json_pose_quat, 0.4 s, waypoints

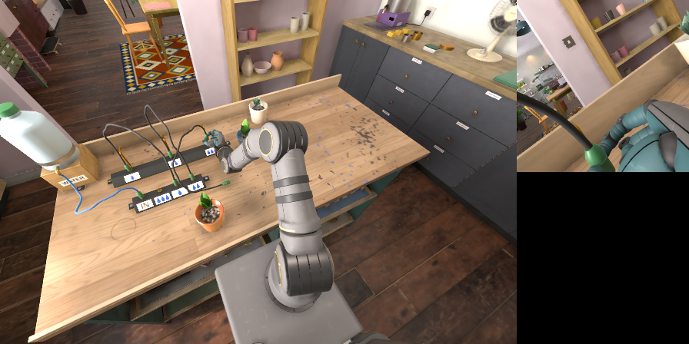R 669 62 67, 73 65 -20, 66 -75 0, 4, tips 15 27 90, 17 48 91, 5 38 52. Base. Head -25 52. Camera 8 127 632, 56 -26 -79, -42 -91 0
{"arm": {"position": [0.669, 0.062, 0.067], "rotation": [0.222, -0.725, -0.277, -0.590], "gripper": 0.004, "thumb": [0.015, 0.027, 0.090], "index": [0.017, 0.048, 0.091], "middle": [0.005, 0.038, 0.052]}, "base": [0.000, 0.000, 0.000], "head": [-0.438, 0.909]}

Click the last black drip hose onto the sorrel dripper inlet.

{"arm": {"rotation": [0.222, -0.726, -0.276, -0.590], "gripper": 0.000, "thumb": [0.017, 0.035, 0.086], "index": [0.017, 0.040, 0.086], "middle": [0.005, 0.038, 0.053]}}
